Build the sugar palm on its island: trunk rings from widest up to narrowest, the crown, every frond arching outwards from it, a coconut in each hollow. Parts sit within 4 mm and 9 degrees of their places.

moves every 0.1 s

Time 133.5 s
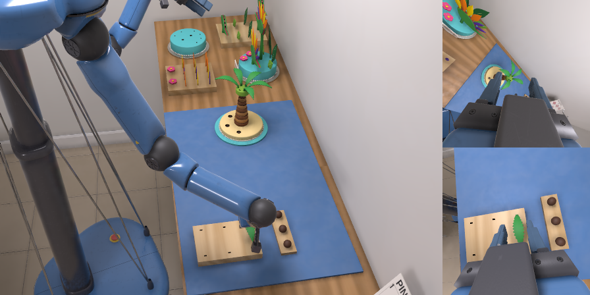C543 R526825513491582556599500517043e463755515 L490739685579560488540435435060e402762657

hold
R501504500
R501508500
R501511501
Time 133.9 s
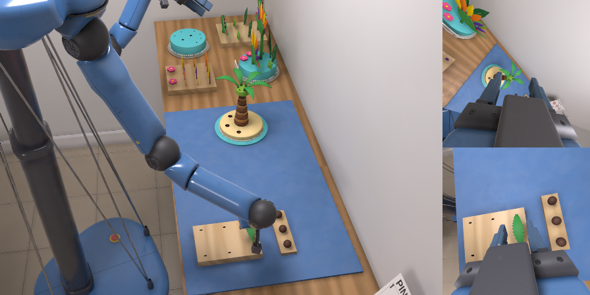C543 R526826513490582556599500517043e463755515 L491739685579560488540435435060e402762657

R500513501
R500513500
R500512500499500500496
R500510500
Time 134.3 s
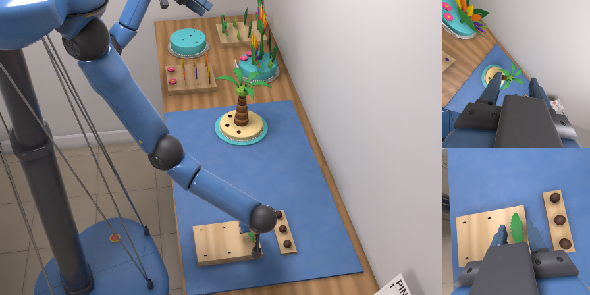C543 R526832513490583555599500517043e466753513 L491739685579560488540435435060e402762657

R500507500
R500503500500500500496
hold
R500500500500500500496
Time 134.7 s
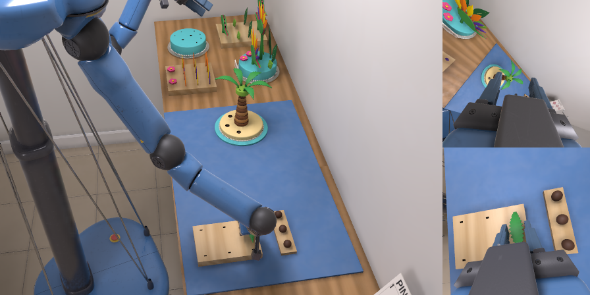C543 R526834513490583555599500517035e467752513 L491739685579560488540435435060e402762657

hold
R500499500500500500496
hold
hold
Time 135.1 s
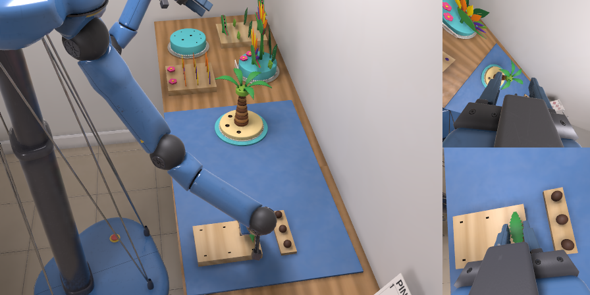C543 R526834513490583555599500517030e467752513 L491739685579560488540435435060e402762657

hold
R500493499
R499487500
R498484504500501500500
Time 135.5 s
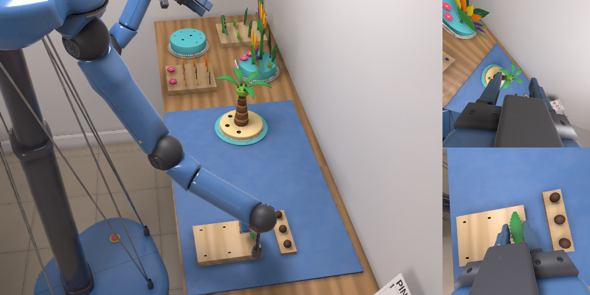C543 R526831513490583555599500517030e465753514 L491739685579560488540435435060e402762657

R497484511500503500500
R495482524499505501500
R493479537498506502500
R491477547497508502500
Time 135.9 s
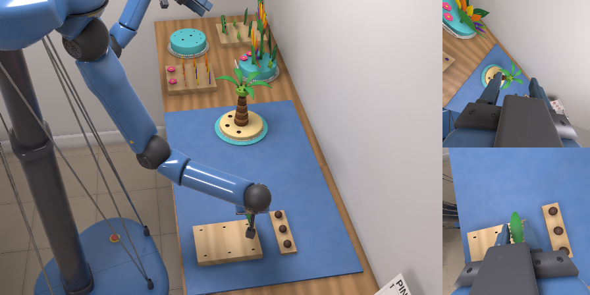C543 R524823523493584554599502510030e456760522 L491739684579560488540435435060e402762657

R490476553497510502506
R489476555497510502500
R490477555498510502500
R491479555498510502500
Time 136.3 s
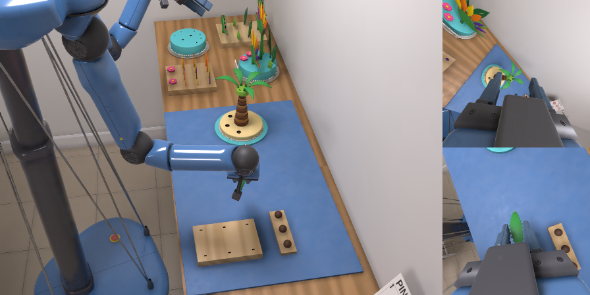C543 R519812549499587549600505493030e442766532 L490739685579560488540435435060e402762657

R492480555498510501500
R493480555498510501500
R493479556498511501500
R493480556498511501500
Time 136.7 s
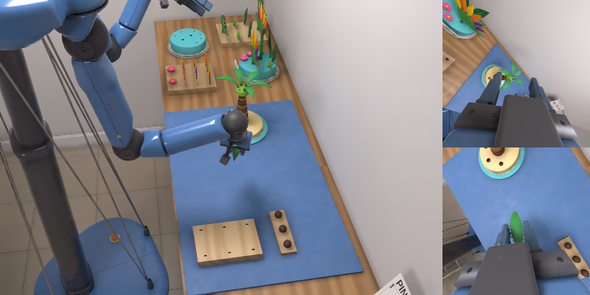C543 R516803573506589545597506477030e435767538 L491739685579560488540435435060e402762657

R493480556499510500500
R494481556499510500500
R494482557498511500500
R495482557498511500500
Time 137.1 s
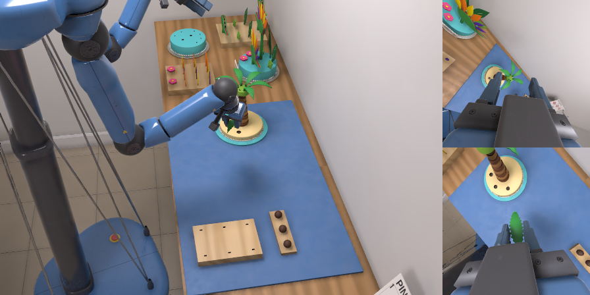C543 R513795598513591540592504461030e436767543 L490739685579560488540435435060e402762657

R496482556499510500500
R497482557499510500500
R498483557499511499500
R500484555500512498500
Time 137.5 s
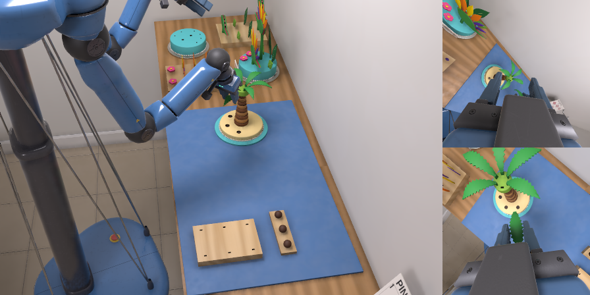C543 R512787623520591536585502447030e442764553 L491739685579560488540435435060e402762657

R502487552500512496500
R505492540500510495500
R507497527500508495500
R505499513500505496500
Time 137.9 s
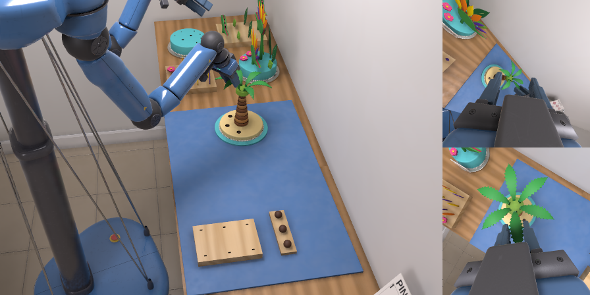C543 R514784639531590532576497435030e446760564 L490739685579560488540435436060e402762657

R502500503
R501500499
hold
hold
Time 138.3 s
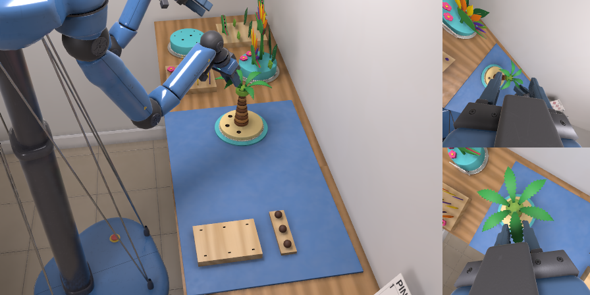C543 R514784639532589532576496435030e445760565 L491739684579560488540435435060e402762657

hold
hold
R500500500500500502500
R500501499501501504500
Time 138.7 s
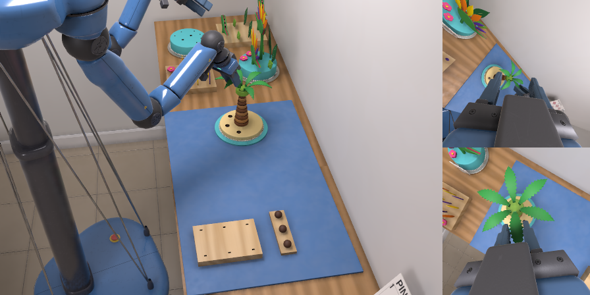C543 R514785639530590532576498435030e446760565 L490739685579560488540435435060e402762657

R500502499501501504500
R500503499
R500503500500500501500
R500504500
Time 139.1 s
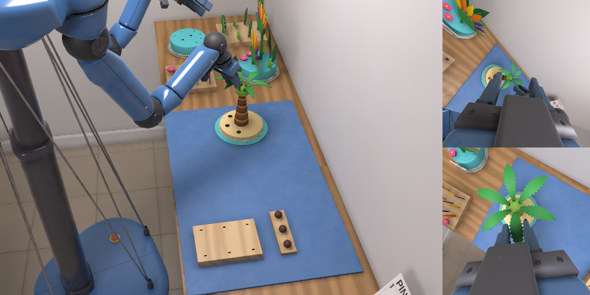C543 R514786639527591532575501434030e447760565 L491739685579560488540435435060e402762657

R500505500
R500506499
R500506499
R500505500
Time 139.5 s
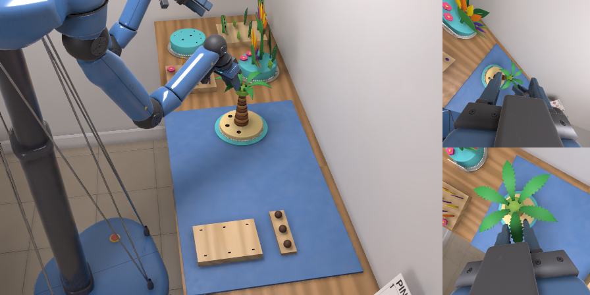C543 R515788639527591532575501434030e446760565 L491739685579560488540435435060e402762657

R500504500
hold
R499501500
hold
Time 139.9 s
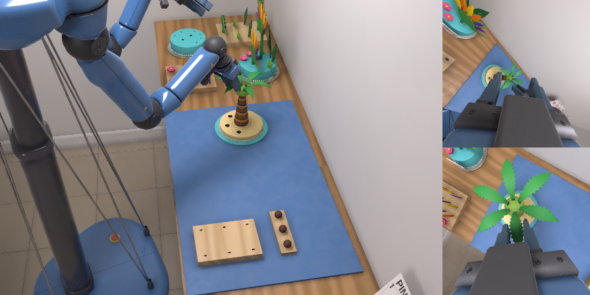C543 R514790639527591532575501434030e446760564 L491739685579560488540435435060e402762657

hold
R500499500500499500500
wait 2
R500500500500500500510
R500500500500500500509
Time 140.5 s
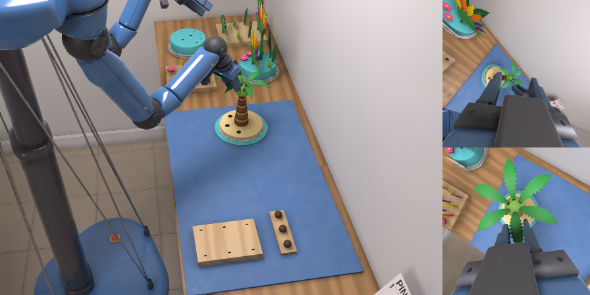C543 R515790639527591532576501435030e446760564 L491739685579560488540435435060e402762657

hold
hold
hold
hold
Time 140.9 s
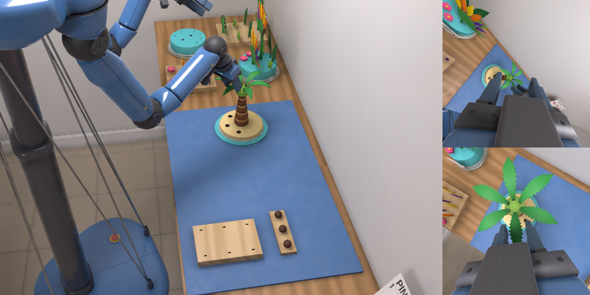C543 R515790639527591532576501435039e446760564 L491739685579560488540435435060e402762657

R500498499
R499493498
R497488496
R498482491500501500500
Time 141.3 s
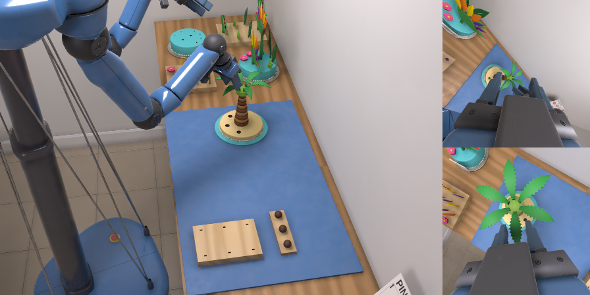C543 R514787638527591532576501435039e446760564 L491739685579560488540435435060e402762657

R500481483500502501500
R505489470500504501500
R511501457499507502500
R516512449498510502500
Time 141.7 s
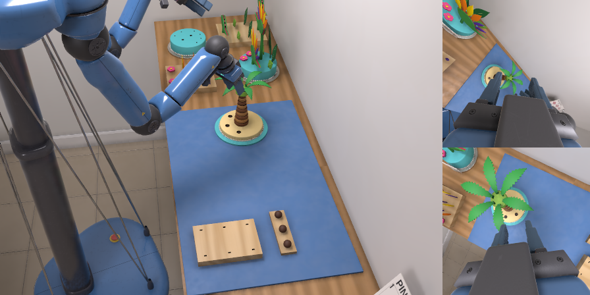C543 R517783623528591529570502429039e446762559 L490739685579560488540435435060e402762657

R518519448499511502500
R519524449499512502500
R519526450498513502500
R519527451498514502500
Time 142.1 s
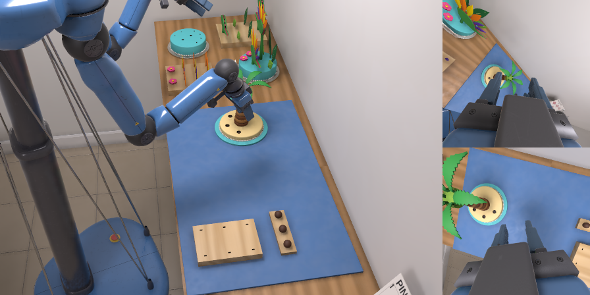C543 R526794600529593522555502417039e443765550 L491739685579560488540435435060e402762657

R519527452498515502500
R519528452498515502500
R519528451499515501500
R519528451499515500500
